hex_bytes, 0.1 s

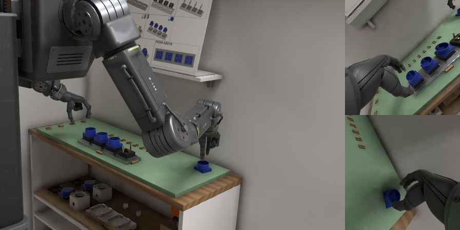R 134 478 1284, 0 100 0, 23 0 97, 45, tips 13 11 105, 20 69 106, 5 69 105, -9 33 55, -18 33 50. L -319 428 1462, 20 97 11, -75 22 -62, 49, tips 13 -8 104, 20 -70 105, 6 -70 105, -8 -34 56, -18 -33 50. Base. Camera 550, 2 26 97, 100 -6 0

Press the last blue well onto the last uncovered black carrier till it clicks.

800800800800800800644800800800800800800800800800800800800800800800800800800800800800611800800800800800800800800800800800800800800800800800800
